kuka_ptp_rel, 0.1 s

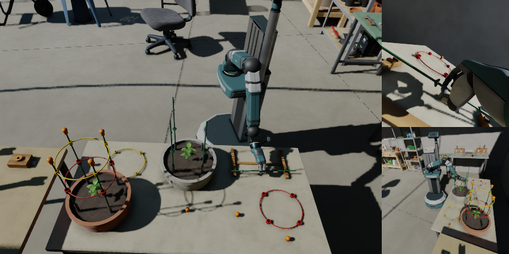R joints -86 61 90 -32 11, 84 709 670, -9 42 -90, 21 89 40, 0, tips 18 37 106, 19 52 108, 6 44 69. Torso joints 485. Base. Camera 664 1487 1911, -15 -69 -71, -98 20 2

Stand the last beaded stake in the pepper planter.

PTP_REL {A1 0.01, A2 -1.71, A3 0.81, A4 0.92, A5 0.00}
GRIP(0.3)
SET_index({index_x 0.2, index_y -1.2, index_z -0.5})
SET_middle({middle_x 0.0, middle_y 0.0, middle_z -0.9})
